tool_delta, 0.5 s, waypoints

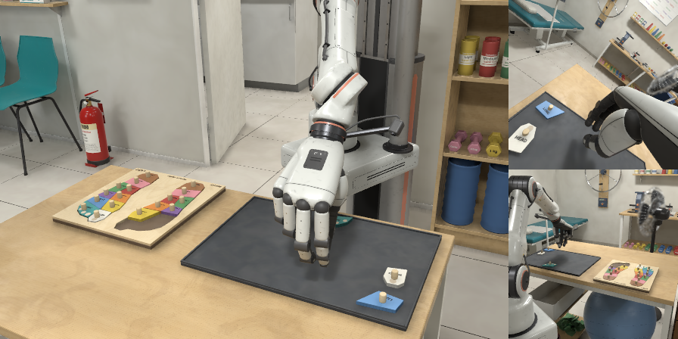R 99 510 791, -1 100 0, -46 0 -89, 16, tips 21 48 177, 34 85 179, 9 85 178, -14 57 94, -30 56 84. Camera 588, -2 40 91, 100 4 0

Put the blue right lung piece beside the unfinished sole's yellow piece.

R602513505500501498501t500500500i500500500m500500500r500500499l500500500
